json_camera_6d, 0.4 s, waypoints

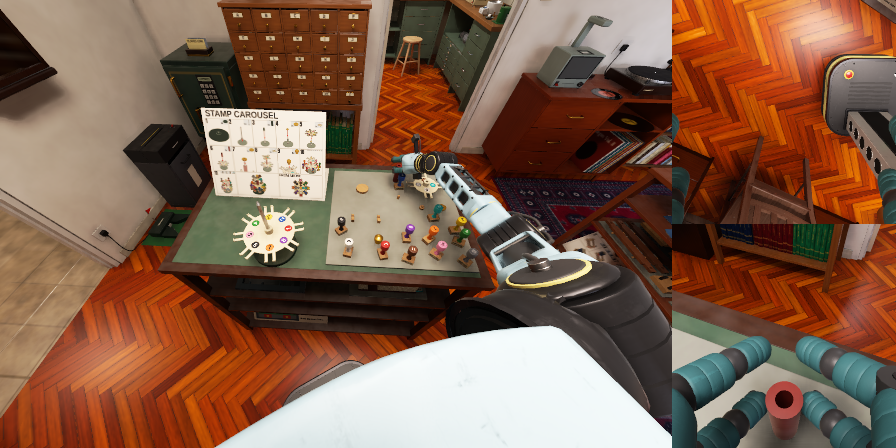R 238 -231 845, -27 -27 92, 94 -26 20, 13, tips 19 -15 131, 19 14 130, -19 17 131, -19 -17 132. L -509 180 144, 0 61 79, 90 -34 27, 112, tips 19 66 131, 19 -66 131, -19 -66 131, -19 66 131. Base. Head -26 52. Camera 623, 0 -61 -79
{"right": {"position": [0.238, -0.231, 0.845], "rotation": [-0.187, -0.928, -0.324, 0.945, -0.260, 0.201], "gripper": 0.013, "thumb": [0.019, -0.015, 0.131], "index": [0.019, 0.014, 0.130], "middle": [-0.019, 0.017, 0.131], "ring": [-0.019, -0.017, 0.132]}, "left": {"position": [-0.509, 0.180, 0.144], "rotation": [-0.434, -0.713, 0.551, 0.901, -0.342, 0.267], "gripper": 0.112, "thumb": [0.019, 0.066, 0.131], "index": [0.019, -0.066, 0.131], "middle": [-0.019, -0.066, 0.131], "ring": [-0.019, 0.066, 0.131]}, "base": [0.000, 0.000, 0.000], "head": [-0.451, 0.916]}

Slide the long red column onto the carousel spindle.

{"right": {"position": [0.238, -0.231, 0.845], "rotation": [-0.187, -0.928, -0.323, 0.945, -0.260, 0.200], "gripper": 0.014, "thumb": [0.019, -0.015, 0.131], "index": [0.019, 0.016, 0.131], "middle": [-0.019, 0.013, 0.131], "ring": [-0.019, -0.013, 0.131]}, "left": {"position": [-0.509, 0.179, 0.144], "rotation": [-0.434, -0.713, 0.551, 0.901, -0.343, 0.266], "gripper": 0.112, "thumb": [0.019, 0.066, 0.131], "index": [0.019, -0.066, 0.131], "middle": [-0.019, -0.066, 0.131], "ring": [-0.019, 0.066, 0.131]}, "base": [0.000, 0.000, 0.000], "head": [-0.450, 0.915]}
